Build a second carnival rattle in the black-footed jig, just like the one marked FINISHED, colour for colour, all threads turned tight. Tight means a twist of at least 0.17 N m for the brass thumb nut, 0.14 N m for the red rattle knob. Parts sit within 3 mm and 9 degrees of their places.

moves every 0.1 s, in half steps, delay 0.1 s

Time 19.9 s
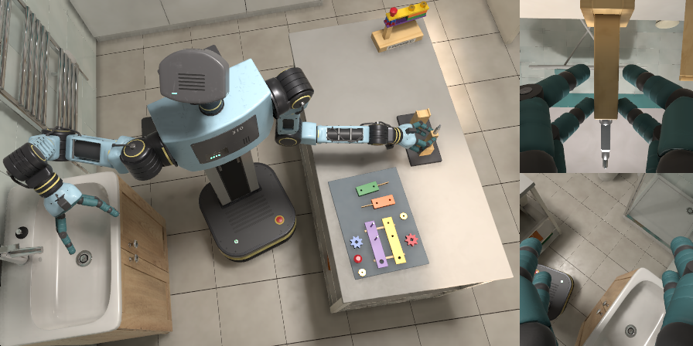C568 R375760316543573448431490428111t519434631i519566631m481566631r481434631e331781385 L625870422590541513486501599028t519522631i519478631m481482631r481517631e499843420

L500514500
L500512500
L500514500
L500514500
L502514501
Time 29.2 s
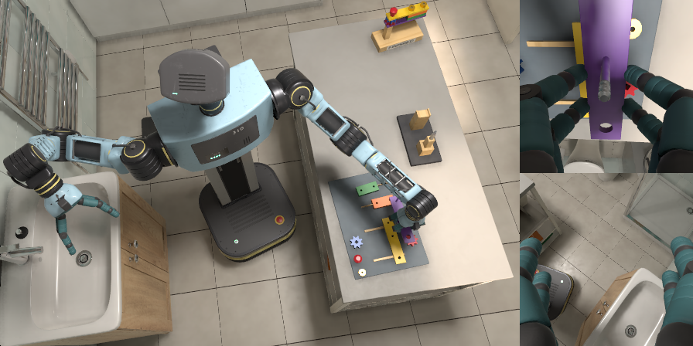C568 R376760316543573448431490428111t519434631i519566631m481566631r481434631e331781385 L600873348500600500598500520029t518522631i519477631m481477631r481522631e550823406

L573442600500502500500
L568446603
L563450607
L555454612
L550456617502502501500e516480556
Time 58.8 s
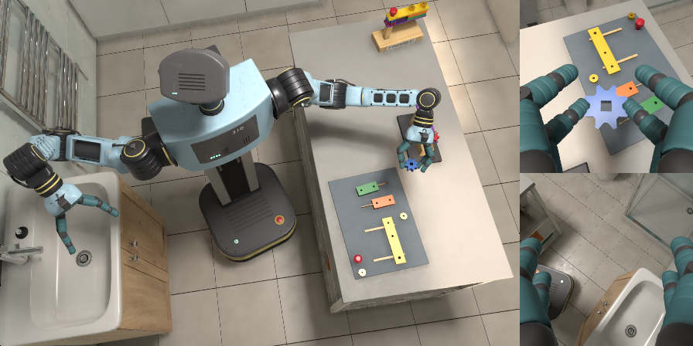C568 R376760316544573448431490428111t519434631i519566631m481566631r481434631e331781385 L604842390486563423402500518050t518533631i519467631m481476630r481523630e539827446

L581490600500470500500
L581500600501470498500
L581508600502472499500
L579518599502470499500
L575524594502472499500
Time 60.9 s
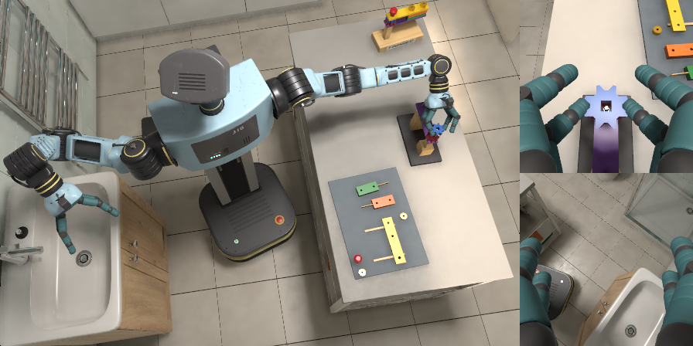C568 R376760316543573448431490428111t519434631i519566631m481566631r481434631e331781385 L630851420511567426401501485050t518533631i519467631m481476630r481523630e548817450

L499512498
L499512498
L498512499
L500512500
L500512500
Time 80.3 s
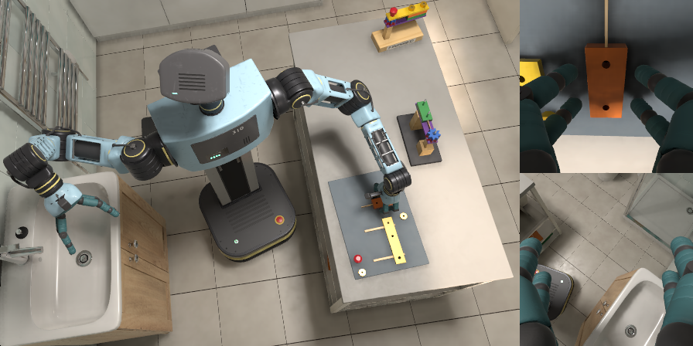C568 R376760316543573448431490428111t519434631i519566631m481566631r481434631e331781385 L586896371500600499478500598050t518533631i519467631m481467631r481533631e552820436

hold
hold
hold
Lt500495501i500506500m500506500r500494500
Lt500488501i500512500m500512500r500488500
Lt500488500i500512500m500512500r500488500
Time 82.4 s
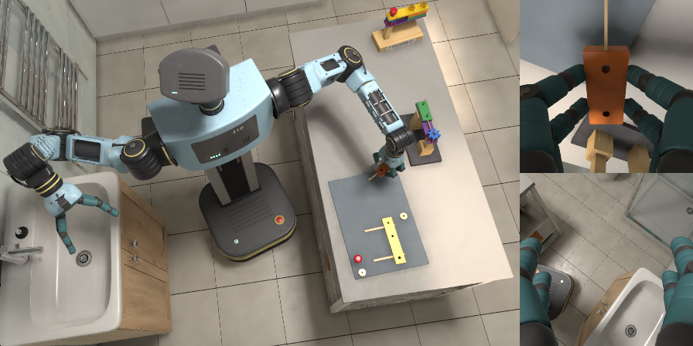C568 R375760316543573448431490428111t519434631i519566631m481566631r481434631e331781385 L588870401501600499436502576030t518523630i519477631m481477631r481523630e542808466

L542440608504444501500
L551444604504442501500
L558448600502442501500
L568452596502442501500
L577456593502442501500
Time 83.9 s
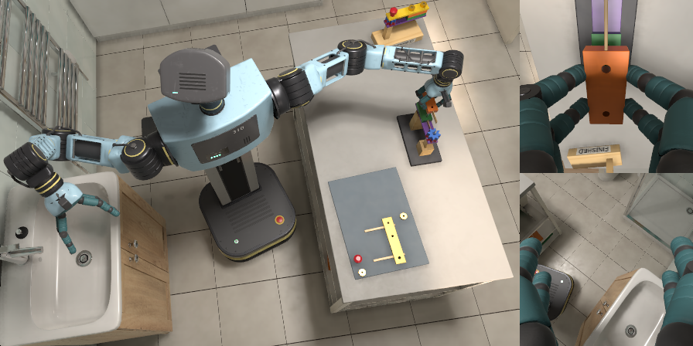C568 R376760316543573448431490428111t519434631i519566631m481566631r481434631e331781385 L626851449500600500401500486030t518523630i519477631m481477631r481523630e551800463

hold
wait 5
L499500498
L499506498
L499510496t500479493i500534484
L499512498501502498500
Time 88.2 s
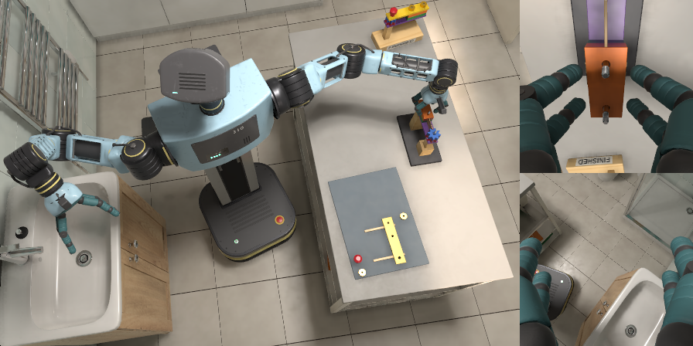C568 R376760316543573448431490428111t519434631i519566631m481566631r481434631e331781385 L626858448501600500401501487047t518532630i519469631m481469631r481531631e550803462

L474448419482498499500
L467466396476498498500
L462482385472498497500
L461490380470498496500e481534493
L460498378469498498500
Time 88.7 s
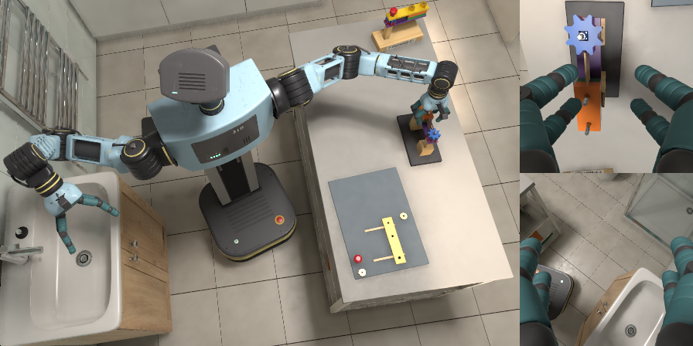C568 R376760316543573448431490429111t519434631i519566631m481566631r481434631e331781385 L619850428504599485401502485050t518533630i519467631m481467631r481533631e546808462

L460504378469498498500
L460510378468500496500
L460514378468500496500
L460522378468498496500
L460526378470498496500
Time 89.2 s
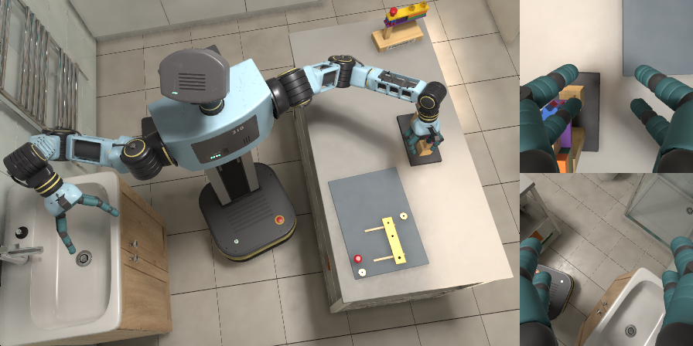C568 R376760316543573448431490429111t519434631i519566631m481566631r481434631e331781385 L611851400507593464401501484050t518533630i519467631m481467631r481533631e542817457

L461532380470498496500
L461538382470498496500
L462544385470498496500
L462548385470500494500
L464552387470498494500
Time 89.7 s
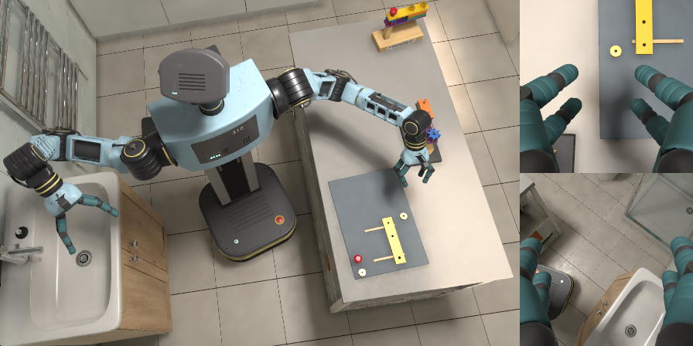C568 R376760316543573448431490428111t519434631i519566631m481566631r481434631e331781385 L602859373510583445402501482050t518533630i519467631m481467631r481533631e537827449

L463556389470498494500
L462560391472498495500
L464564393472498495500
L463568395472498495500
L468568403474498495500
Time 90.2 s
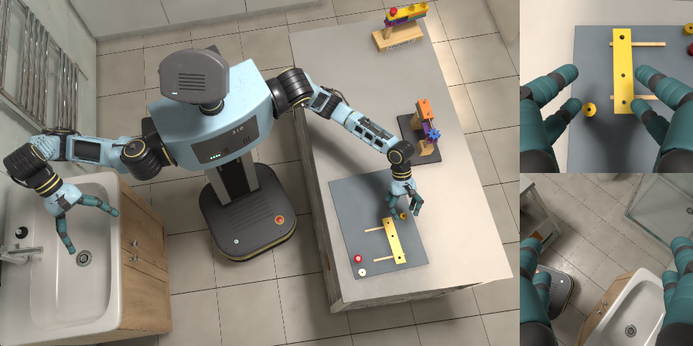C568 R375760316543573448431490428111t519434631i519566631m481566631r481434631e331781385 L594872348514569429402500481050t518533630i519467631m481467631r481533631e529836437

L478558428
L488546458
L496528482497500497500
hold
hold
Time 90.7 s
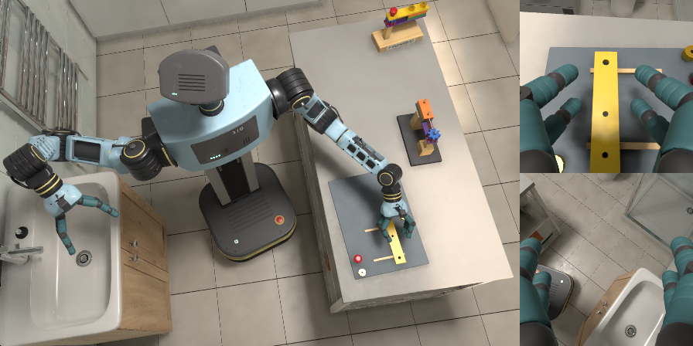C568 R375760316543573448431490428111t519434631i519566631m481566631r481434631e331781385 L591883336516562423402500480050t518533630i519467631m481467631r481533631e527838430

L499500502500500500500
hold
L500502500
L502518494
L503536488
L504548486
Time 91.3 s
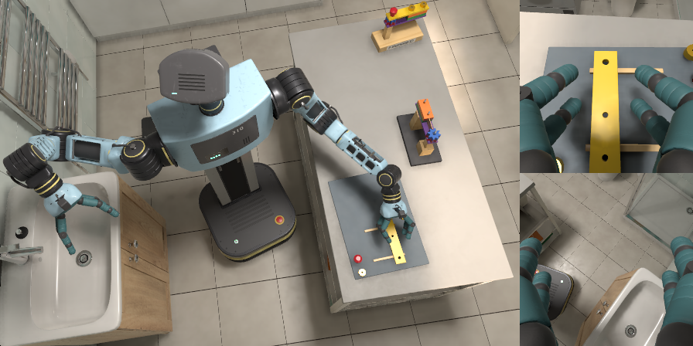C568 R375760316543573448431490428111t519434631i519566631m481566631r481434631e331781385 L591885335516562423402500480050t518533630i519467631m481467631r481533631e527838428

L504550486
L503540488
L504526493
hold
L500504500
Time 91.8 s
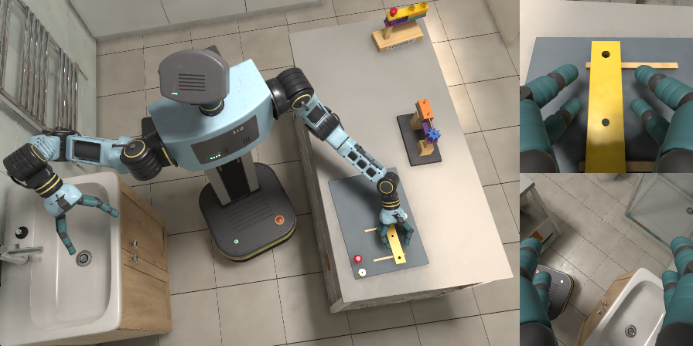C568 R376760316543573448431490428111t519434631i519566631m481566631r481434631e331781385 L592894332516561423402500480050t518533630i519467631m481467631r481533631e528838423

hold
hold
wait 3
L501500504
hold
hold
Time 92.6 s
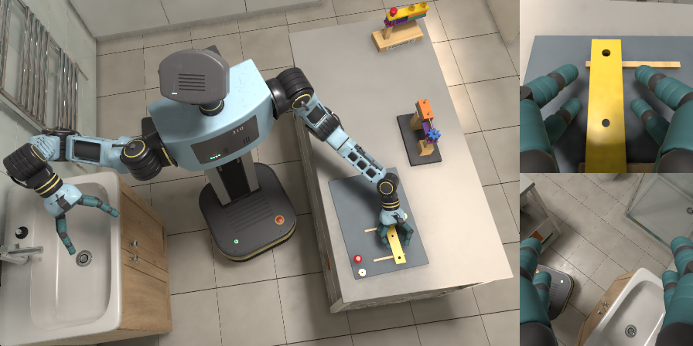C568 R375760316543573448431490428111t519434631i519566631m481566631r481434631e331781385 L592894333516562423402500480050t518533630i519467631m481467631r481533631e528838423

hold
Lm500508500r500493500
Lt500500501m500505502r500495502
Lm500513498r500487498
Lm500513497r500487497
Lm500513497r500487497
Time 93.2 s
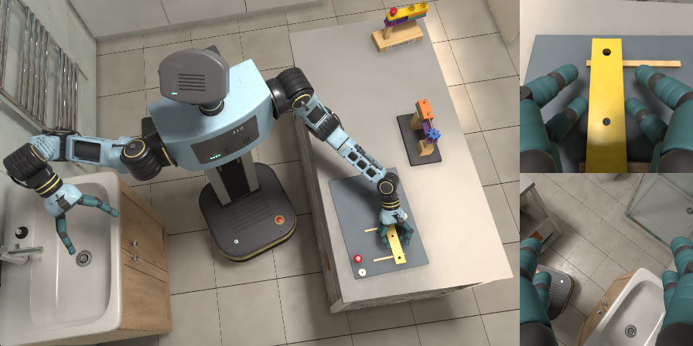C568 R375760316543573448431490428111t519434631i519566631m481566631r481434631e331781385 L592894333516562423402501480050t518533631i519467631m481476631r481524630e528838423

Lm500513496r500487496
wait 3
L499480502
L502458507
L510434532
L522420559
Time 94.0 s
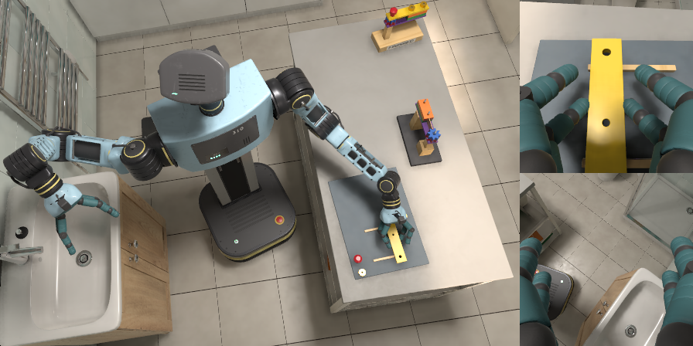C568 R376760316543573448431490428111t519434631i519566631m481566631r481434631e331781385 L593888334516562423402501480050t518533631i519467631m481476631r481524630e528838427

L528414584
L533414595499502502500
L536420600
L537424603
L538428607500502500500
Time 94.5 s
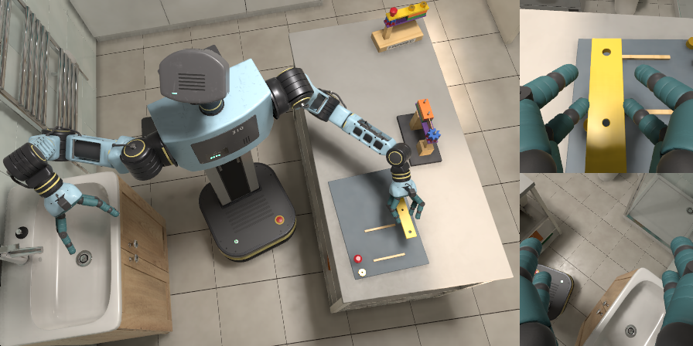C568 R376760316543573448431490428111t519434631i519566631m481566631r481434631e331781385 L600869355515562423402500480050t518533631i519467631m481476631r481524630e530834443

L538430609500504500500
L539434612
L538438613
L540446616
L541450618500502500500
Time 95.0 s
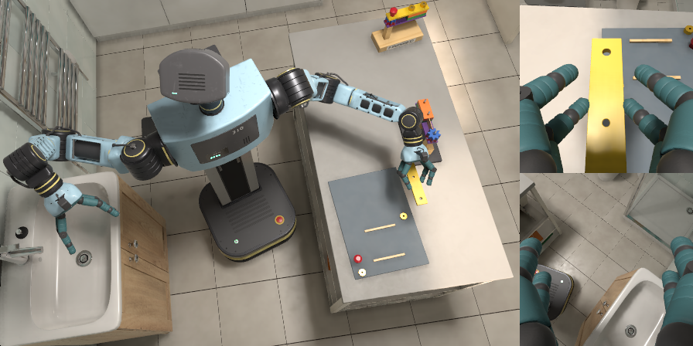C568 R376760316544573448431490428111t519434631i519566631m481566631r481434631e331781385 L608855381514562423402500482050t518533631i519467631m481476631r481524630e531827454

L543456621
L542462623500502500500
L544468623500502500500
L544474623
L544482625500502500500
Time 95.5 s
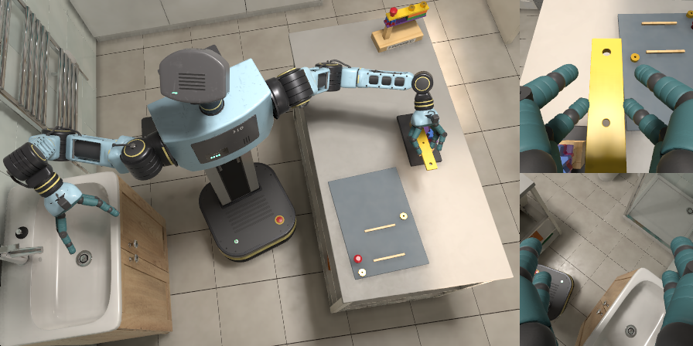C568 R376760316544573448431490428111t519434631i519566631m481566631r481434631e331781385 L618847408513562422401500484050t518533631i519467631m481476631r481524630e535820460

L543490627500502500500
L543496627500502500500
L541504620502502501500
L528516584
L515526543
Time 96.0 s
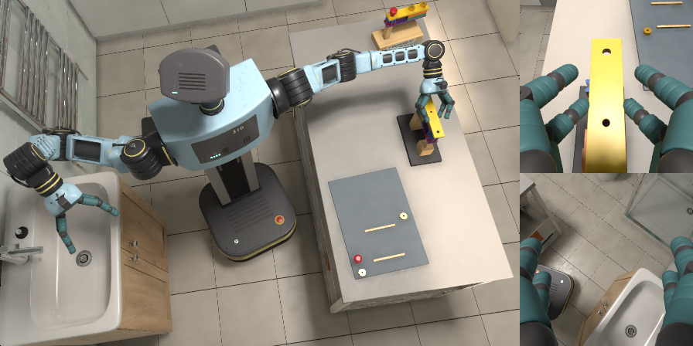C568 R376760316544573448431490428111t519434631i519566631m481566631r481434631e331781385 L627847435511561422401499486050t518533631i519467631m481476631r481524630e547809461

L505522514
hold
hold
hold
hold
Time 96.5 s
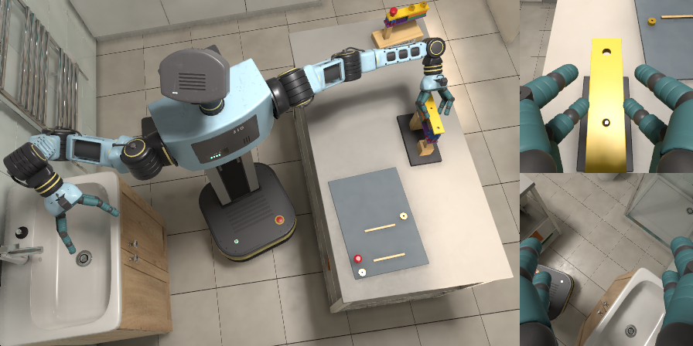C568 R376760316543573448431490428111t519434631i519566631m481566631r481434631e331781385 L628849437511562422401500485050t518533631i519467631m481476631r481524630e548808460

hold
hold
hold
L499498498
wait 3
L499502498
L499506496
L499510496
L499512496
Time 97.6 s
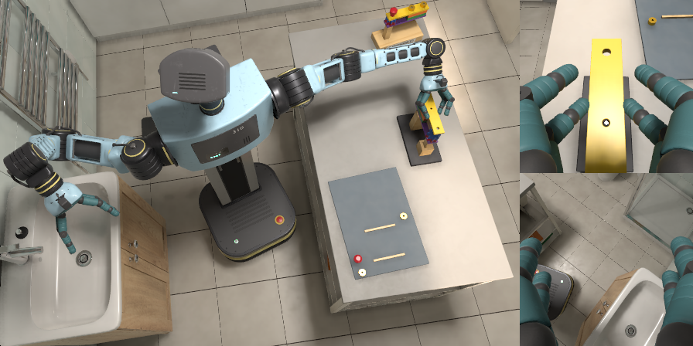C568 R376760316543573448431490428111t519434631i519566631m481566631r481434631e331781385 L628850436511562422401500485050t518533631i519467631m481476631r481524630e548809460

L499512498
L498512499
L498512499
L498512499
L499512498
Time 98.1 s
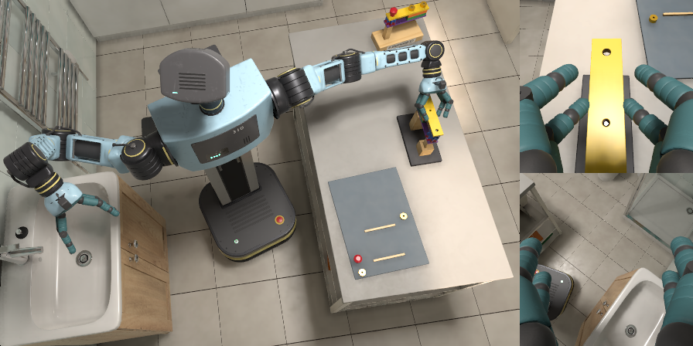C568 R376760316543573448431490428111t519434631i519566631m481566631r481434631e331781385 L628853436511562422401500485050t518533631i519467631m481476631r481524630e548809459

L501512498
L501512498
L500512500
L498512499
L498512499
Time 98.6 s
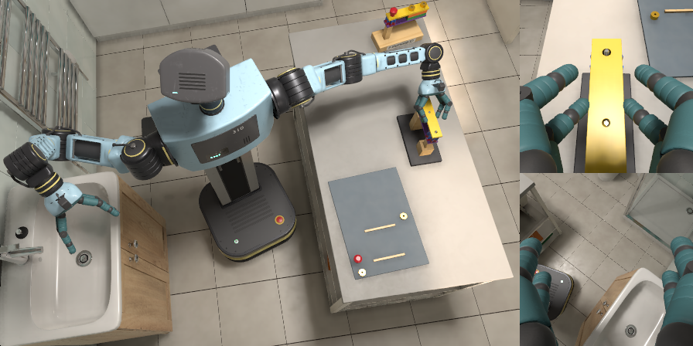C568 R376760316543573448431490428111t519434631i519566631m481566631r481434631e331781385 L628856436511562422401500485050t518533631i519467631m481476631r481524630e549809458

L498512499
L500510500
L501506498
L500500500
hold
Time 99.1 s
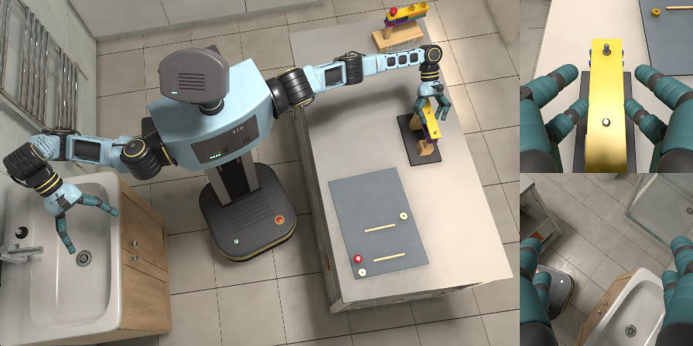C568 R375760316544573448431490428111t519434631i519566631m481566631r481434631e331781385 L628858436512562422401500485050t518533631i519467631m481477630r481524630e550809457

L500500500
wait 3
L501500498m500511497r500489497
L501498498m500505499r500495499
Lm500499500r500501500
L498494499t500498500i500503500
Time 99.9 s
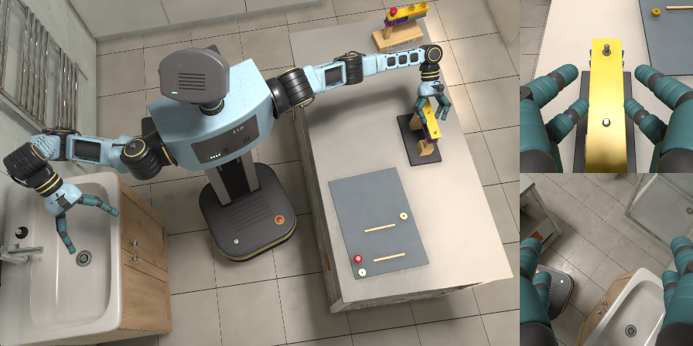C568 R376760316543573448431490428111t519434631i519566631m481566631r481434631e331781385 L628858436511562422401500485050t518533631i519467631m481476631r481525630e550809457

L499480504r500499500
L497464505502500501500i500502500m500501500
L488452484510490503500
L476450457519478505500m500502500
L465460422529466508500m500498500r500503500
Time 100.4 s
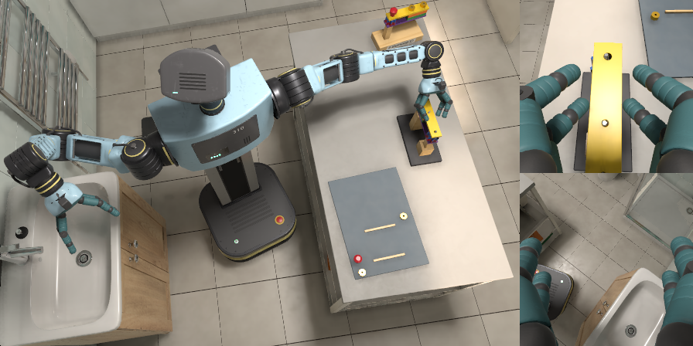C568 R376759316543573448431490429111t519434631i519566631m481566631r481434631e331781385 L626851434515567427402499480046t518531631i519469631m481476631r481524631e543812462

L457472398533458509500m500495500r500505500
L454488383534456511500m500494500r500505500
L455502379533454515500
L457514379530454518500r500502500
L461524380529456522500
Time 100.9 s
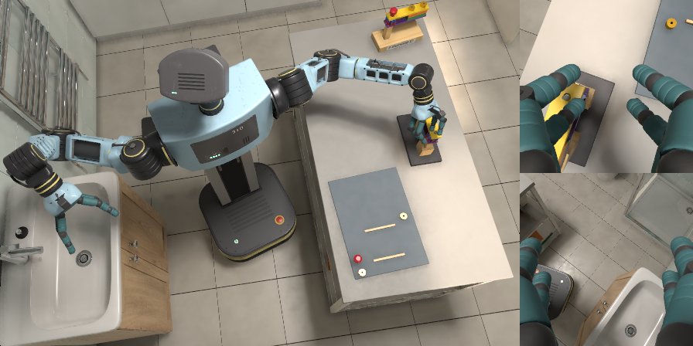C568 R375760316543573448431490429111t519434631i519566631m481566631r481434631e331781385 L617849410527586456415500447046t518531631i519469631m481470631r481529631e534815466

L462532385529456524500
L464540387527458524500
L462548391524458525500
L463554397522460526500e580478424
L466560402520460528500e571486411
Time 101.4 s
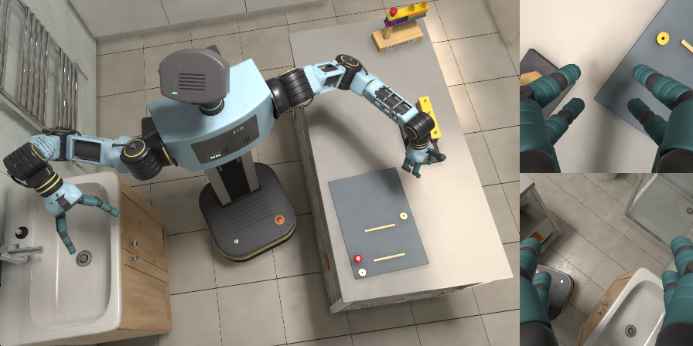C568 R376760316543573448431490429111t519434631i519566631m481566631r481434631e331781385 L608859385519597484437500422046t518531631i519469631m481470631r481530631e551812454

L471564407518460527500e554504396
L472568410516462527500e530528384
L472572410511464528500
L470576409509466527500
L470576416508470525500
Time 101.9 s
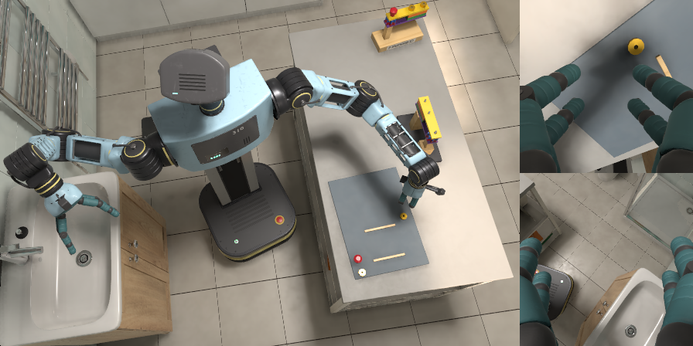C568 R376760316543573448431490428111t519434631i519566631m481566631r481434631e331781384 L602876365500600500463500407046t518531631i519469631m481470631r481530631e557817427

L476564442506480518500
L485548469
L492528490
hold
hold
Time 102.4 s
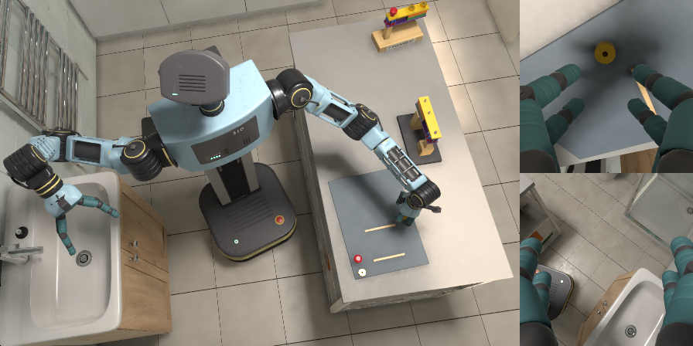C568 R376760316543573448431490428111t519434631i519566631m481566631r481434631e331781385 L598886358492600503472500404046t518531631i519469631m481470631r481530631e555819415

hold
hold
L499512502t500497499i500504500m500503500r500497500
L499526504498498499500t500491498i500513498m500512498r500488498
L499542504t500496499i500505499m500505499r500495499
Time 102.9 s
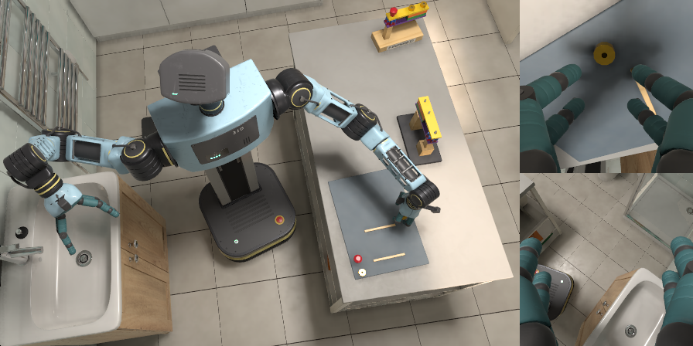C568 R376760316543573448431490428111t519434631i519566631m481566631r481434631e331781385 L598888358492600502472500404038t518527630i519473631m481473630r481526630e555820414

L499546504t500490498i500514497m500514497r500486497
L497542503t500503501i500496501m500496501r500505501
L498532501501500498500r500506502
L499522502i500492502m500492502
L499514502
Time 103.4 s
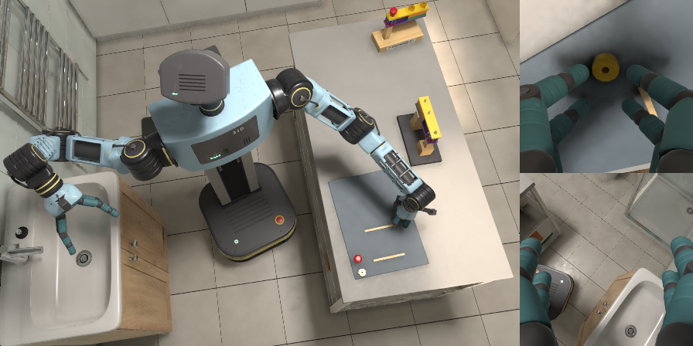C568 R376760316543573448431490428111t519434631i519566631m481566631r481434631e331781384 L598897358492600502472500404037t518527631i519474631m481474631r481526631e553821412

hold
hold
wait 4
L499500504
hold
hold
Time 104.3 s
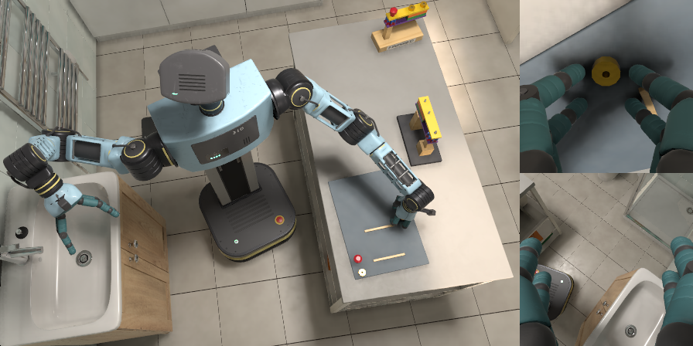C568 R376760316543573448431490428111t519434631i519566631m481566631r481434631e331781385 L598897358493600502472500404038t518528631i519473631m481473631r481527631e553822412

hold
Lt500495500i500505500m500505500r500495500
hold
Lt500495500i500505500m500505500r500495500
Lt500495500i500505500m500505500r500495500
Lt500495500i500505500m500505500r500495500
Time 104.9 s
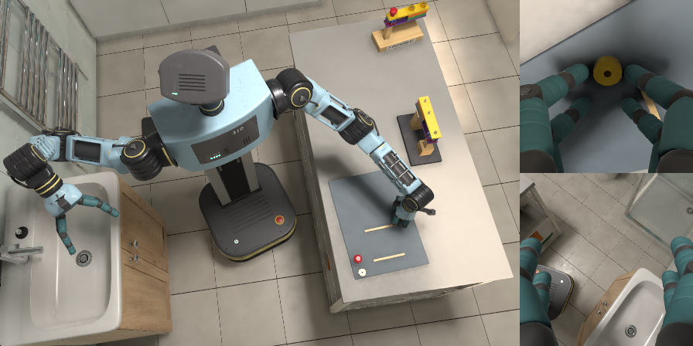C568 R376760316543573448431490428111t519434631i519566631m481566631r481434631e331781384 L598897358493600502472500404029t518522631i519477631m481478631r481522631e553822412

Lt500495500i500505500m500505500r500495500
Lt500495500i500505500m500505500r500495500
Lt500501500i500501500m500505500r500495500
Lt500501500m500505500r500495500
Lm500505500r500495500
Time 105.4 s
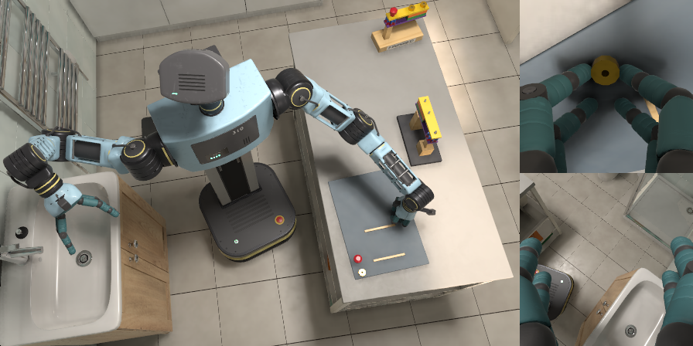C568 R376760316543573448431490428111t519434631i519566631m481566631r481434631e331781385 L598897358493600502472500404023t518519631i519480632m481485631r481515631e553822412

Lm500505500r500495500
Lm500505500r500495500
Lm500505500r500495500
Lm500505500r500495500
Lt500498499i500503499m500501499r500499499
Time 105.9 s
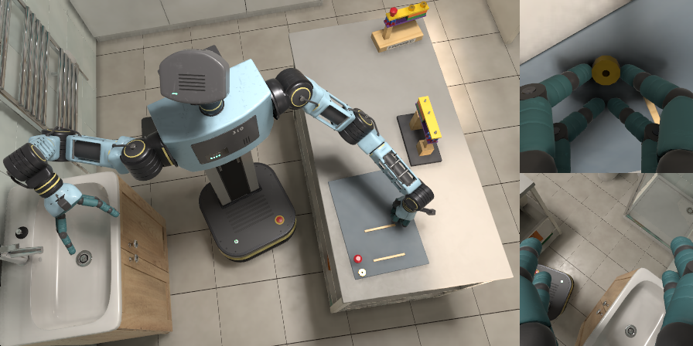C568 R376760316543573448431490428111t519434631i519566631m481566631r481434631e331781385 L598897358493600502472500404023t518519631i519480632m481492631r481508631e553822412

Lt500495498i500509497m500505497r500494497
Lt500491497i500514495m500511494r500489494
Lt500490496i500516494m500513493r500487493
L500496500t500494498i500510497m500508496r500492496
L499480502t500497499i500506498m500504498r500496498
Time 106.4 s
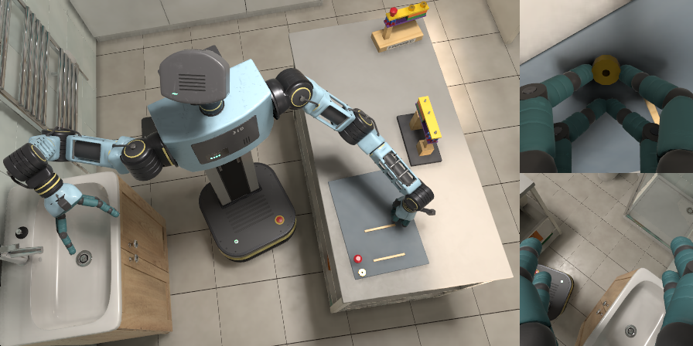C568 R376760316543573448431490428111t519434631i519566631m481566631r481434631e331781384 L598897358493600502472500404019t518517630i519482631m481494630r481506630e553822412

L500460508
L493440533500498500500
L488426563500496500500t500495499i500508498m500506498r500494498
L481422588t500494499i500510497m500507497r500492497e509478616
L479424602499496502500t500493498i500511496m500509496r500491496e505466621
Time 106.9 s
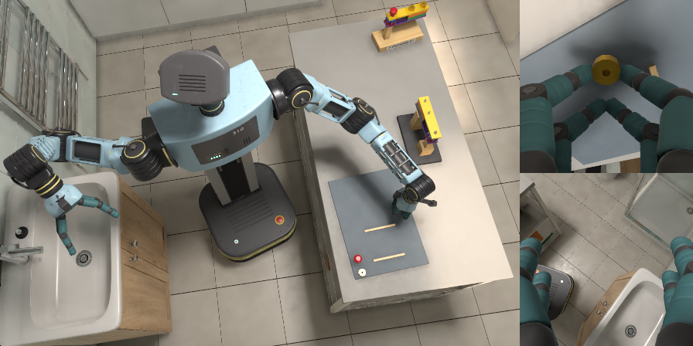C568 R376760316543573448431490428111t519434631i519566631m481566631r481434631e331781385 L596885367494600501474500403020t518517631i519482631m481494630r481506630e554820427

L482428607501496502500t500492498i500513496m500510496r500490495
L488430609501494502500t500492497i500514495m500511494r500489494
L494432610501494502500t500491497i500515495m500512494r500488494
L502432612501494502500i500514495
L512436613501494502500
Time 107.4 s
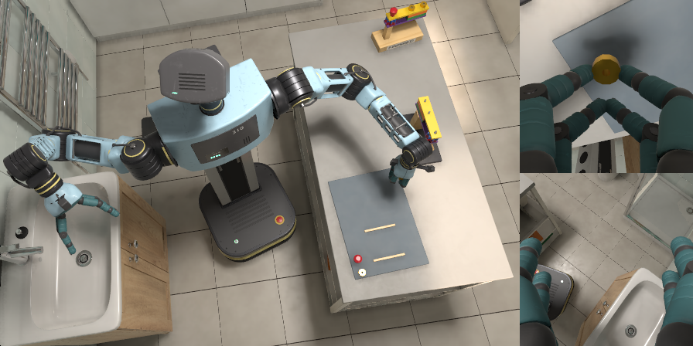C568 R376760316543573448431490428111t519434631i519566631m481566631r481434631e331781385 L594869391493600500478499402018t518517631i519482631m481494630r481505630e551812452

L519438615501494502500
L530442613504494501500
L536446613504494501500
L548452610504494501500
L556456608502494501500
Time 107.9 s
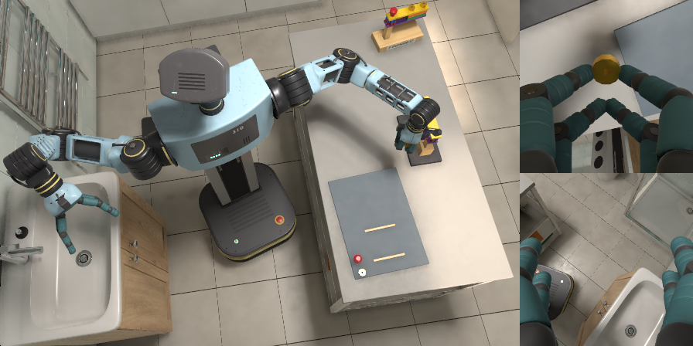C568 R376760316543573448431490428111t519434631i519566631m481566631r481434631e331781385 L601856417493600500483499402018t518517631i519482631m481494630r481505630e545809462

L568462605502494501500
L574466602502494501500
L580472597504494501500
L580478589502494499500
L560496561
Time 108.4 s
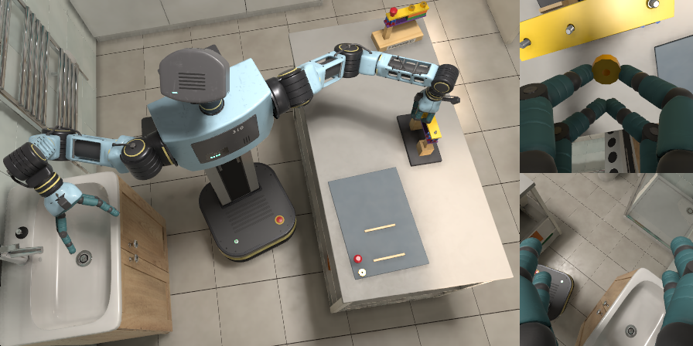C568 R376760316544573448431490428111t519434631i519566631m481566631r481434631e331781385 L618849439491600500487498401018t518517631i519482631m481494630r481505630e550802462

L533514533e516484494
L511518513e506494500
Le501498502
Lt500493498i500512496m500510496r500490496
Lt500496499i500507498m500505498r500495498
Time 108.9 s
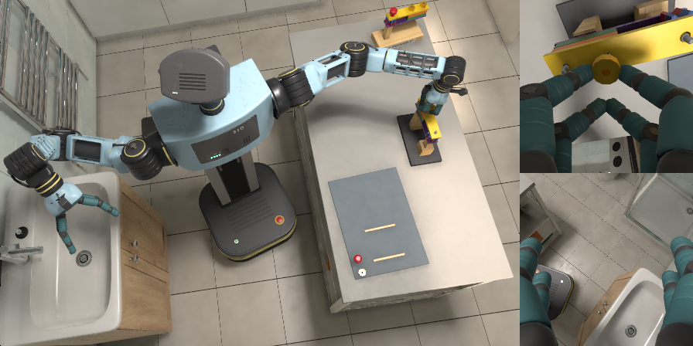C568 R376760316543573448431490428111t519434631i519566631m481566631r481434631e331781385 L622851443492600500488499401019t518517631i519482631m481494630r481506630e552800461

Lt500497499i500506498m500504498r500496498
Lm500504498
hold
L499498498
hold
hold
L499500498
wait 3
L498500499
L496504499502500501500
L497510497
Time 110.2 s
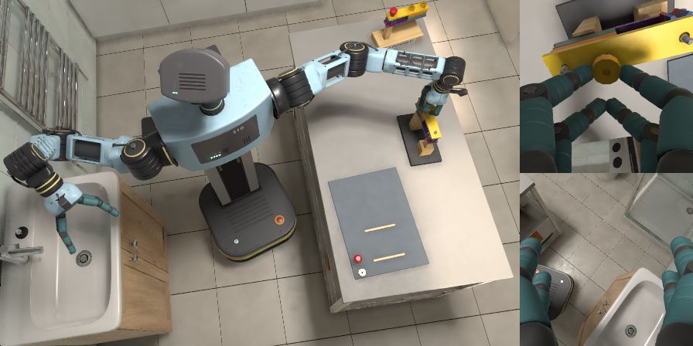C568 R376760316543573448431490428111t519434631i519566631m481566631r481434631e331781385 L622851443492600500488499401020t518518631i519482631m481493630r481506630e552801461

L497512497
L499512498
L498512499
L498512499
L498512499
